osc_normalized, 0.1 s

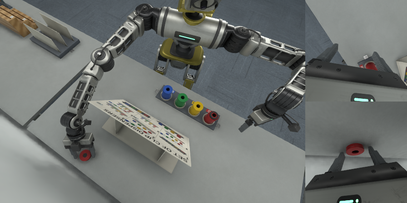R 722 -305 19, 55 21 -81, -35 94 0, 72. L 374 401 132, 17 12 -98, 58 -81 0, 105. Base. Camera 669 -12 744, -40 -9 -91, -30 95 4

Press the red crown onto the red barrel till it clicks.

[0.000, 0.000, 0.000, 0.000, 0.000, 0.000, 0.41, 0.000, 0.000, 0.000, 0.000, 0.000, 0.000, -0.91, 0.000, 0.000, 0.000]
